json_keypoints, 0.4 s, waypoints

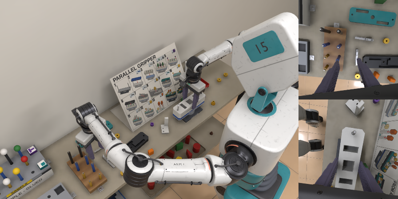R 422 -136 921, -1 0 -100, 98 -18 -1, 55. L 561 389 983, 0 0 -100, 7 -100 1, 52. Base. Camera -45 795 2070, 42 -53 -74, -79 -62 0
{"right": {"points": [423.0, -136.2, 1041.1, 385.2, -128.8, 921.4, 459.3, -142.7, 920.8]}, "left": {"points": [560.2, 390.0, 1103.3, 563.0, 353.6, 983.5, 558.2, 425.2, 983.2]}, "base": [0.0, 0.0, 0.000]}

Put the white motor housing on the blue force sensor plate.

{"right": {"points": [423.4, -136.2, 1040.1, 379.8, -127.8, 920.5, 464.8, -143.7, 919.7]}, "left": {"points": [560.1, 389.7, 1103.2, 562.9, 353.3, 983.4, 558.1, 424.9, 983.0]}, "base": [-0.2, 0.0, 0.000]}
